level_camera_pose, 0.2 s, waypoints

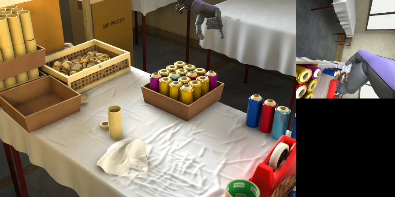R 224 498 1303, 7 67 -74, 100 0 9, 35, tips 15 11 122, 16 85 123, 6 36 87, -8 31 78, -18 32 70. Base. Camera 739, -1 50 86, 100 2 0
R556624576507567426600500509035t500500500i500500500m500500500r500500500l500500500 B500500500

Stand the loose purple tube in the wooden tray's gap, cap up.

done
